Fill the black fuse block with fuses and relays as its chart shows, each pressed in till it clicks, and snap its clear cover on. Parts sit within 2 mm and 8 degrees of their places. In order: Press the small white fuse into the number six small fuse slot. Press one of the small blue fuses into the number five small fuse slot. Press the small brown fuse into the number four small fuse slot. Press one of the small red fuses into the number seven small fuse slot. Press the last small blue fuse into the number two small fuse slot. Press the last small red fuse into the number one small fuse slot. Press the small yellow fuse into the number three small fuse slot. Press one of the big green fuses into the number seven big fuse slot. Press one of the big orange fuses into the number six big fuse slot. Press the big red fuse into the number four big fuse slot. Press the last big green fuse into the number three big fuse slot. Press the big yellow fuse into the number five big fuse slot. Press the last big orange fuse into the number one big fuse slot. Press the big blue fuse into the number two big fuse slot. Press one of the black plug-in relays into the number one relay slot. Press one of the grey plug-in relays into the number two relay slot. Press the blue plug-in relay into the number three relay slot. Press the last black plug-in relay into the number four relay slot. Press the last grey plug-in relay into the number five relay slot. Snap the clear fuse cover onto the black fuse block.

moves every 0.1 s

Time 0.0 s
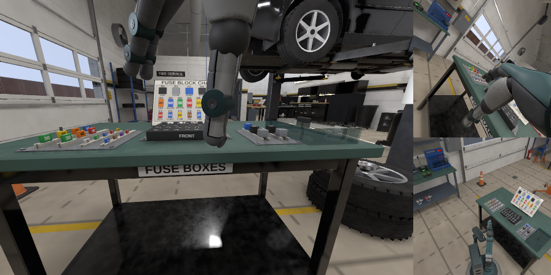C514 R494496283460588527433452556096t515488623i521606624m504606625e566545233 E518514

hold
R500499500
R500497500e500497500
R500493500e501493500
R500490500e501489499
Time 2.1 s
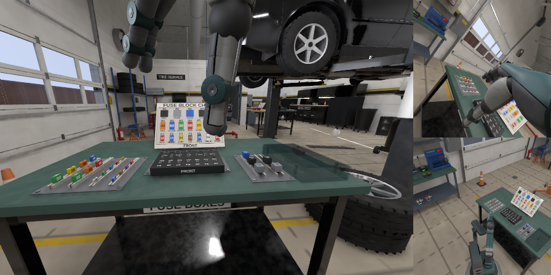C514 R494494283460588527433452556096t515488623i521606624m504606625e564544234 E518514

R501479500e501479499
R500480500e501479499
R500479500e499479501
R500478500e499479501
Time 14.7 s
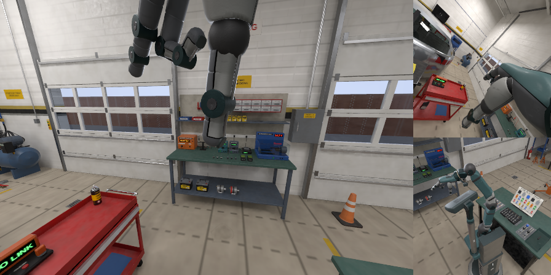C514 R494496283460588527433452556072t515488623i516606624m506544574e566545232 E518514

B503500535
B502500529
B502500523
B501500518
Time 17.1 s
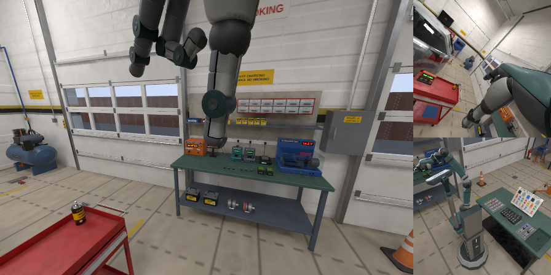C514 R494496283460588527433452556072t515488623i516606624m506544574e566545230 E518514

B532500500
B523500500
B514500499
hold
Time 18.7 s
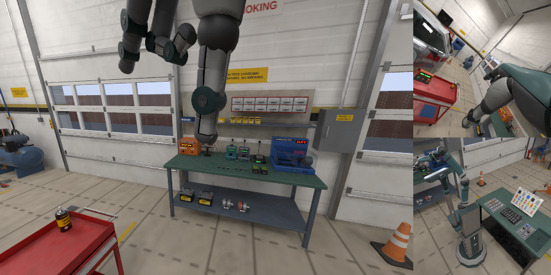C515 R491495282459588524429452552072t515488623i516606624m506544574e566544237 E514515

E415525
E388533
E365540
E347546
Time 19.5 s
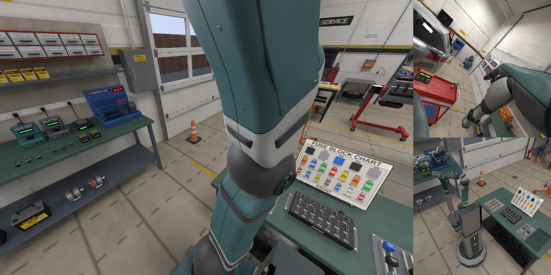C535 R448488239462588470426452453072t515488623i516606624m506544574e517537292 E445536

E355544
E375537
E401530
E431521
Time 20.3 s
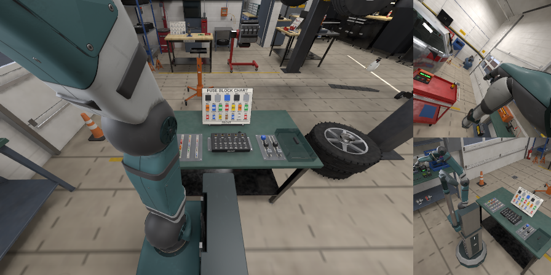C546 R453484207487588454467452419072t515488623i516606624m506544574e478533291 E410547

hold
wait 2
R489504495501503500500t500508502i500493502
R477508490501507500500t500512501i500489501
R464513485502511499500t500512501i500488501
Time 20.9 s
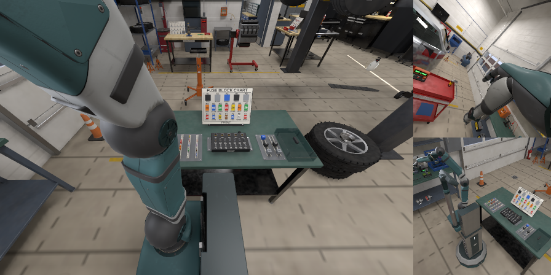C546 R446486205484588456461453421058t515497625i516596626m506544574e479533290 E410547

R454516484502513499500t500510498i500488495
R448519487502514499500t500509493i500488488
R447520491502514500500t500512485i500488483
R446520496502514500500t501511484i501490487
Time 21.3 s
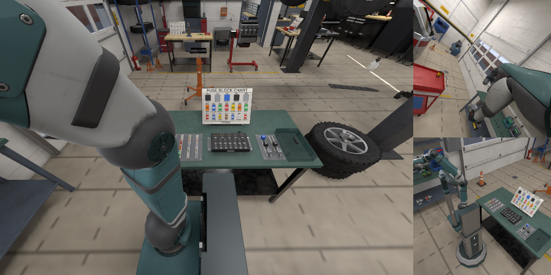C546 R425494199478590463446457428034t516512614i516579611m506544574e479532285 E410547

R445521500502514499500t501511489i501490494
R445521505502513499500t501512495i501490499
R446522509502513500500i501495500
R447523513502513500500t500503499i500495500
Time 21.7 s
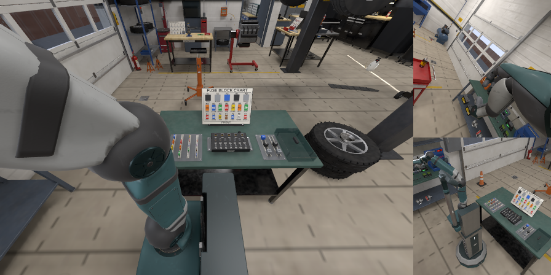C546 R403504201473591470432460439017t517524607i517569608m506544574e478532281 E410547

R448523517502513499500i500497500
R449523520502513499500t500499500i500498500
R450523523502512499500t500502500
R452524526502512499500t500501500i500499500
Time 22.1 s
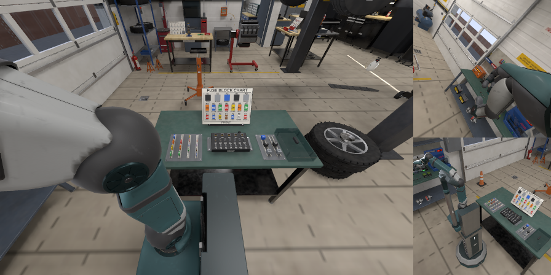C546 R382514209471593477421463451015t517525606i517567608m506544574e476531278 E410547

R454524529501512499500t501503499i501495498m500500499
R456524532501512499500t501502500i500499500m501500500
R458525535501512499500t501504499i501497499m500500499
R460525538501512499500t500501501i500502501m500500501
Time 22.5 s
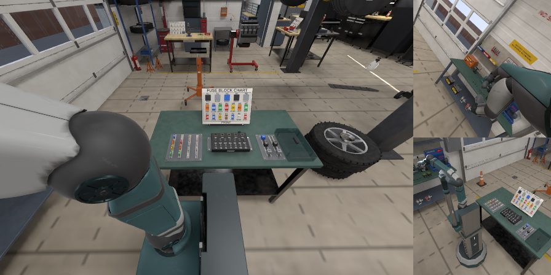C546 R366523220469594483414465463012t518527606i518564607m507544574e473531276 E410547

R462525540502511499500
R465525542502511499500
R467525543501511498500
R471525545501511498500
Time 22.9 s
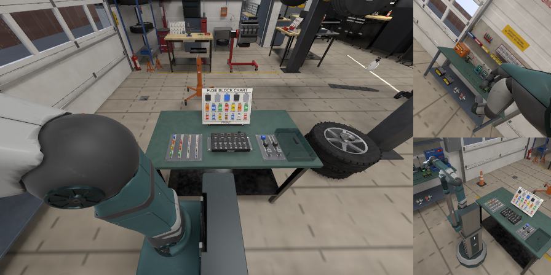C546 R350535239470595490407468479012t517527607i518566608m506544575e470531275 E410547

R473526547501511499500
R475526548501511499500
R478525549501511499500
R481526551501511498500
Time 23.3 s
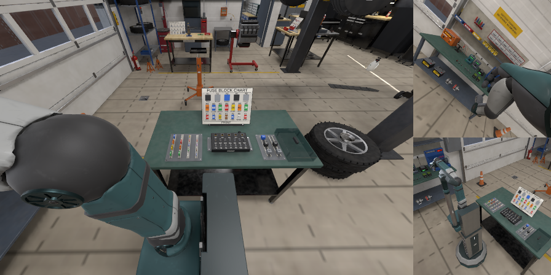C546 R340546258471596495405471494012t517527607i518566608m506544575e467531275 E410547

R483526552501511498500
R486526552501510498500
R489526552501510499500
R492527553500510499500
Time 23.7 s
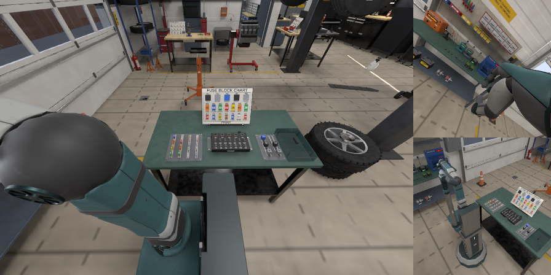C546 R334558279473596500404473508012t517527607i518566608m506544575e464532276 E410547

R495526553500511498500
R497526554500510498500
R499527554501510498500
R503526553500510499500
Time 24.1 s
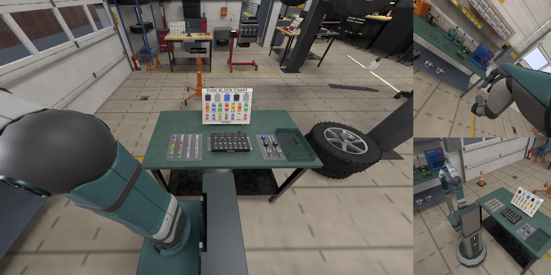C546 R333569301476597503406476523012t517527607i518566608m506544575e461532278 E410547

R506526553500510499500
R508526552500510498500
R510526552500510498500
R513526552500510498500
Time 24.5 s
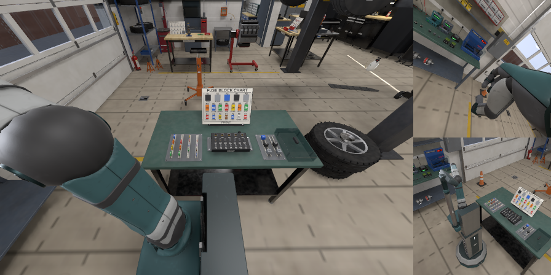C546 R337580322479598506409478537012t517527607i518566608m506544575e458533280 E410547

R516526551500510498500
R518527550500510498500
R520526549500510499500
R523526547500510499500
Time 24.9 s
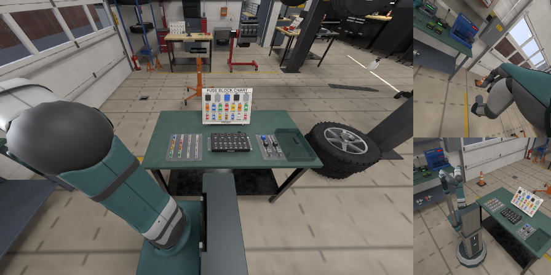C546 R345592343482598508415481550012t517527607i518566608m506544575e456533284 E410547

R526526546500510498500
R528526545499510498500
R529526544499510498500
R532526543500510498500
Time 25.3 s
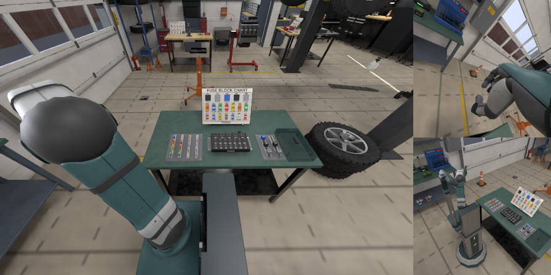C546 R356603361486599509423484562012t517527607i518566608m506544575e455534288 E410547

R534526541500510498500
R537525539499510499500
R538525537499510499500
R540526535499510498500
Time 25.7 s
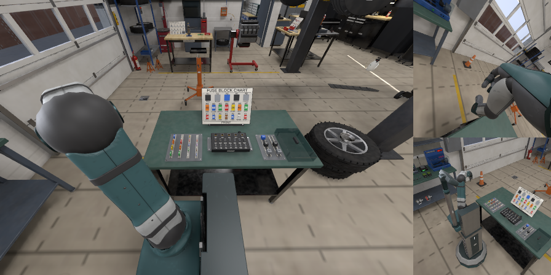C546 R371614376489599509433486573012t517527607i518566608m506544575e455535293 E410547

R542526533499510498500
R544525531499510499500
R545525529499510499500
R546525527499510498500
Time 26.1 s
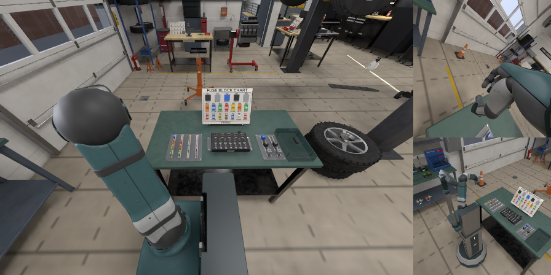C546 R389625389493599508445489583012t517527607i518566608m506544575e457536297 E410547

R548525525499510498500
R549525522499510499500
R550525519499510499500
R551524516499511499500
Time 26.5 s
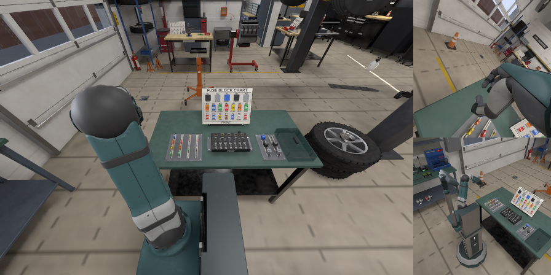C546 R409636397495600508458491590012t517527607i518566608m506544575e459537302 E410547

R552524514498511499500
R553525511498510499500
R554525509498510498500
R554524506498511499500
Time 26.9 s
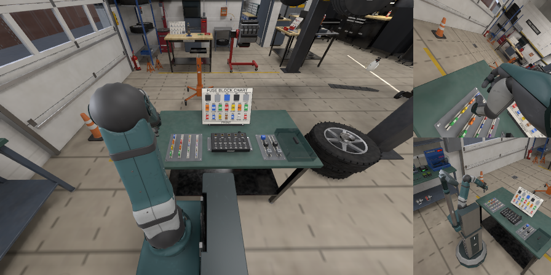C546 R431647401498600505472495596012t517527607i518566608m506544575e462538307 E410547

R554523503498511499500
R554523500499511499500
R555523497499511499500
R553523494498511499500
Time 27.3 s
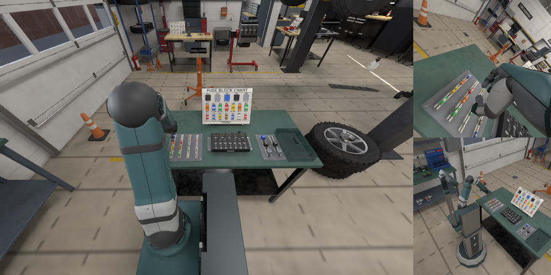C546 R453657400499600503489497599012t517527607i518566608m506544575e467540311 E410547

R551522492498510499500
R544518491498509499500
R537514491498508499500
R527510493499506500500
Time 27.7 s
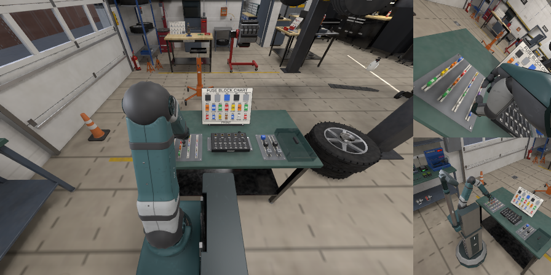C546 R470664397500600500501500600012t517527607i518566608m506544575e472541314 E410547

R519507495500504500500
R510504497
R504501499
hold
hold
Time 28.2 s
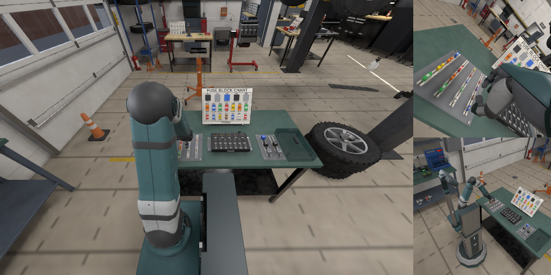C546 R473665396500600500504500600012t517527607i518566608m506544575e474541315 E410547

R499510503
R498521507500499500500
R496534511
R495542512500499500500
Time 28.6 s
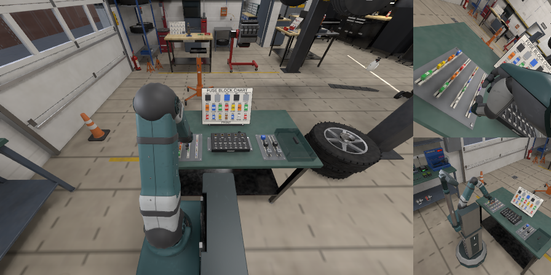C546 R472673398500600500503500600012t517527607i518566608m506544575e474546323 E410547

R495545513500499500500
R495543512500499500500
R497538508
R498531503
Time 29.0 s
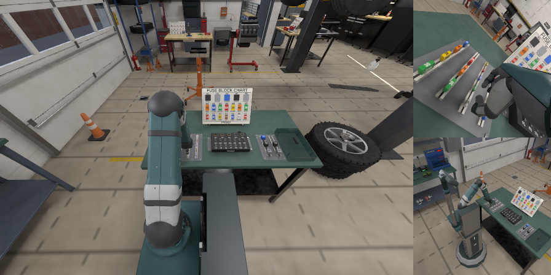C546 R471692403500600499502501600012t517527607i518566608m506544575e474559338 E410547

R499522501
R500515500
R500508499
hold
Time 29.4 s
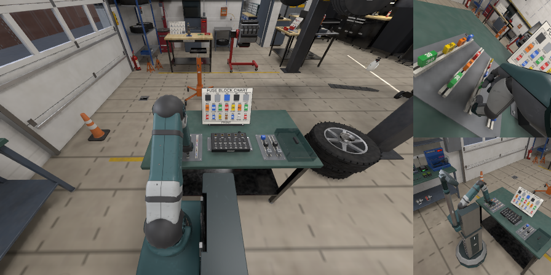C546 R470699403500600500502500600012t517528607i518566607m506544575e473564342 E410547

hold
Ri499501501
R500501500
R501501501t500499500i499502501
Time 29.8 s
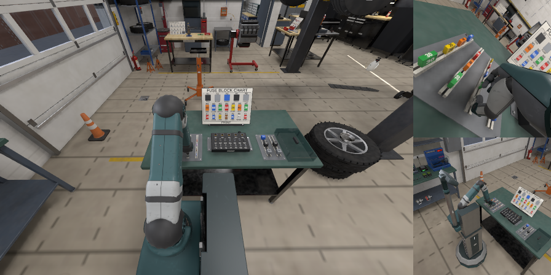C546 R470699403500600500502500600012t517528607i517566607m506544575e473564342 E410547

hold
hold
hold
Rt500505500i500496501
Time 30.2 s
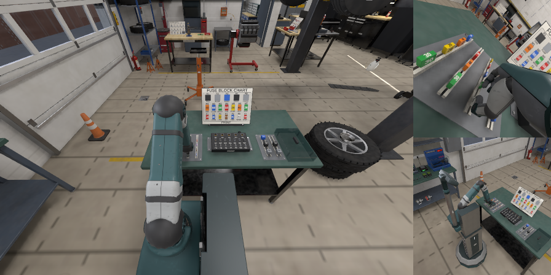C546 R471699404500600500502500600013t517527606i517566607m506544575e474564343 E410547

hold
Ri500495500
Rt500502500i500495500
Rt500502500i500495500
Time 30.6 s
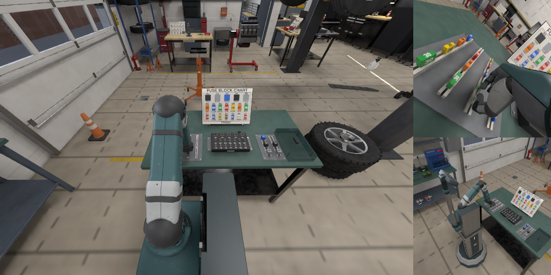C546 R471699404500600500502500600005t517532606i518560607m506544575e474564343 E410547

Rt500502500i500496501
Rt500503500i500496501
Rt500503500i500496501
Rt500503500i500496500
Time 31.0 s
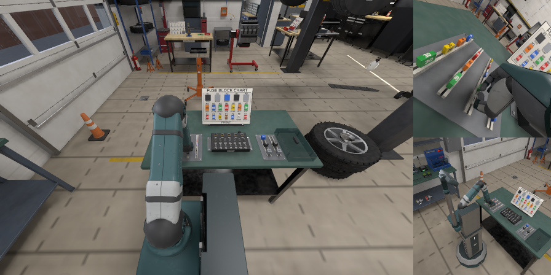C546 R471699404500600500502500600000t517535606i519554608m506543575e474564343 E410547

Rt500503500i500496500
Rt500503500
Rt500503500
R500499500t500504500
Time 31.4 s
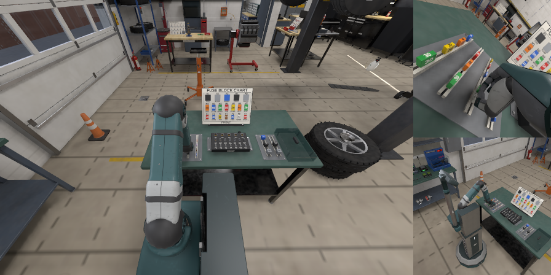C546 R471699404500600500502500600000t517538607i519551607m506543575e474564343 E410547

R500489500t500505500
R501477502t500501499i500499499m500500499
R508467511500501500500t501502498i501497498m500500497
R515466520500503500500
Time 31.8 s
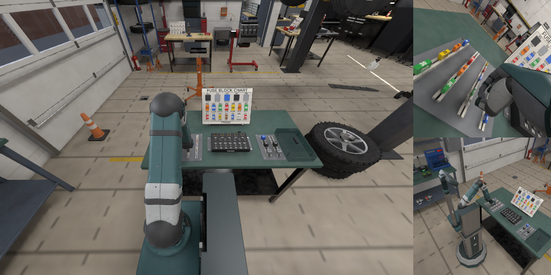C546 R472690406500600500502500600000t517540607i519551608m506544573e474559338 E410547

R516472523500503500500m500500497
R514480520500502500500i500498499m500500497
R509489512m500500497
R504496504500501500500
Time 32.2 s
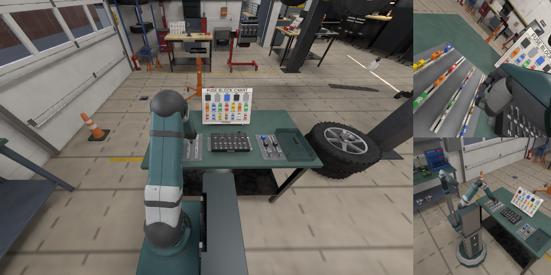C546 R477681414500600500506500600000t518540606i519551607m507544570e476556335 E410547

hold
R500500500t500502499
R499501499
R496507494500499500500i500499499
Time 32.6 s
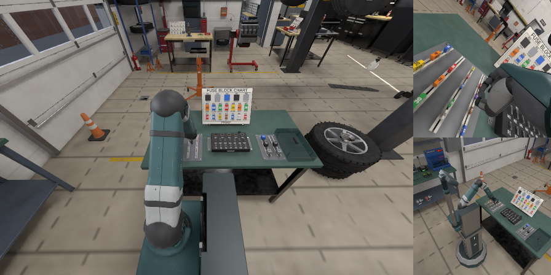C546 R477681413500600500506500600000t517540606i519551607m507544569e476556335 E410547

R491514488500498500500t500501499
R486522482500497500500
R484526479500497500500
R486527482500497500500
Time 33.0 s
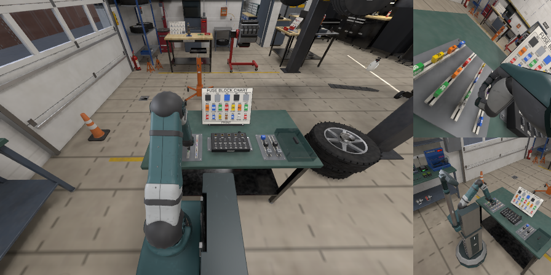C546 R472691406500600500502500600000t517539606i519551607m507544569e474559338 E410547

R490525488
R495519494
R498513498
R499507499
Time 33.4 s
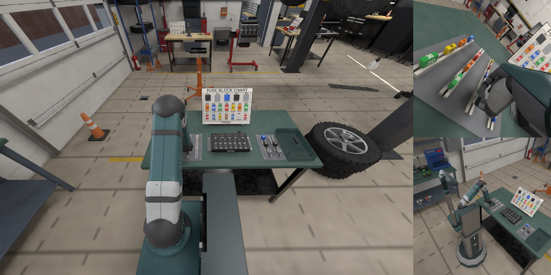C546 R470698403500600500501500600000t517539606i519551607m507544569e473564342 E410547

R500502500
hold
hold
hold
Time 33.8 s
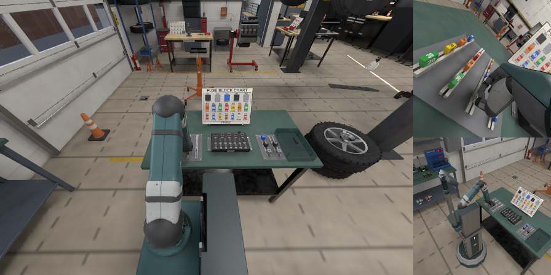C546 R470699403500600500501500600000t517539606i519551607m507544569e473564342 E410547

R500501500
R500502500
hold
hold
R500500500
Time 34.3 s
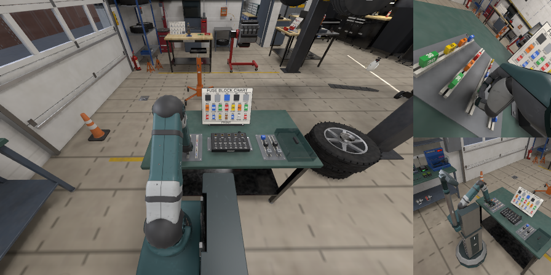C546 R470699404500600500501500600000t517539606i519551607m507544569e473564343 E410547

hold
hold
hold
Ri501500500
Rt500496500i499506501m500500502
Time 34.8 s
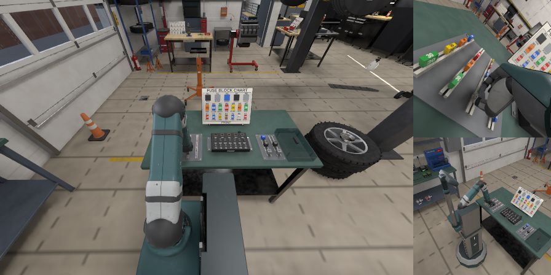C546 R470699404500600500501500600000t517539606i519551607m507544569e473564342 E410547

Rt500490501i498513501m500499503
Rt500488501i498515501m500500505
Ri498513500m500500502
Rt500494500i498508500m500500502
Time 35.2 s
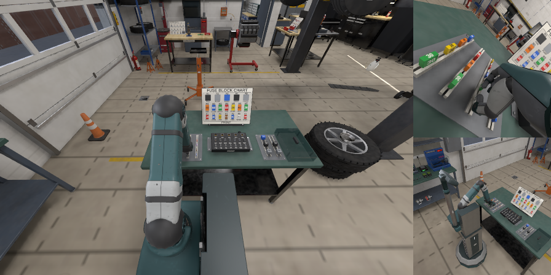C546 R470699404500600500501500600011t517528606i518566607m507543573e473564342 E410547

Ri499505500m500500501
Ri499502501
R500498499i499500501
R500491496i500499501
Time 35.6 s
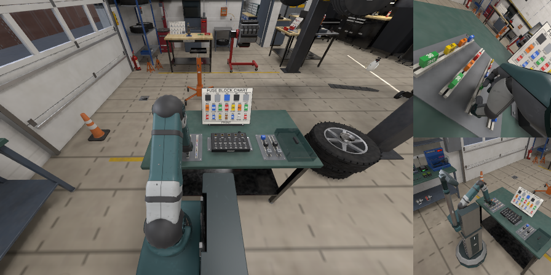C546 R470698403500600500501500600016t517526606i517570608m507543574e473564342 E410547

R499486493t500501500i500498500
R499487490t500502500i500497500
R499492490
R500497494
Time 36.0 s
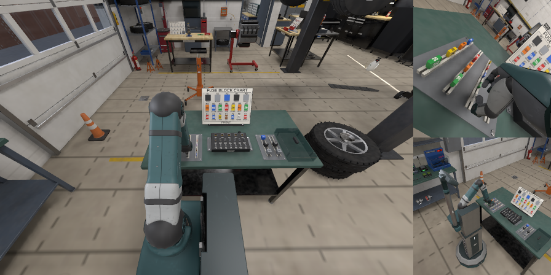C546 R470694400500600500501500600013t517527606i517567608m507543574e473559338 E410547

R500499498
hold
hold
R500506499
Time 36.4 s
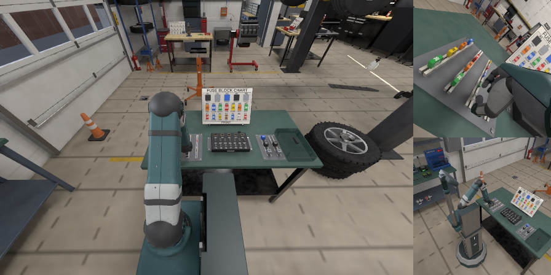C546 R470693399500600500501500600013t517527606i517567608m507543574e473559338 E410547

R500512497
R500514497
R500511499
R500506500
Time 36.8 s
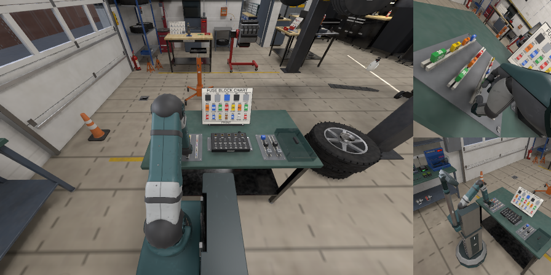C546 R470699398500600500501500600013t517527606i517567608m507543574e473562341 E410547

hold
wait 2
Rt500503500i501495500
hold
Rt500503500i501495500
